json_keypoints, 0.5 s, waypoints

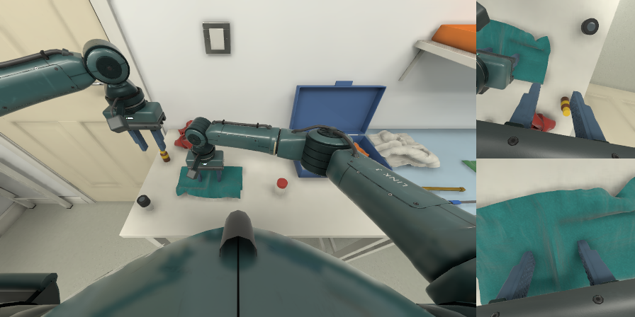R 442 102 14, -1 1 -100, 0 100 1, 57. L 431 236 183, 0 0 -100, 0 100 0, 40. Base. Head 0 48. Camera 108 0 490, 67 0 -74, 0 -100 0
{"right": {"points": [443.0, 101.6, 133.6, 442.0, 63.7, 13.4, 441.8, 141.0, 13.9]}, "left": {"points": [430.9, 236.4, 302.9, 431.6, 266.2, 182.8, 431.3, 205.8, 183.0]}, "base": [0.0, 0.0, 0.000], "head": [0.000, 0.838]}

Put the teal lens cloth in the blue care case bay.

{"right": {"points": [443.7, 101.1, 130.7, 442.0, 66.4, 10.1, 441.9, 139.8, 11.3]}, "left": {"points": [431.1, 236.4, 302.7, 431.7, 266.3, 182.7, 431.5, 205.9, 182.8]}, "base": [-0.1, 0.1, 0.000], "head": [-0.002, 0.836]}
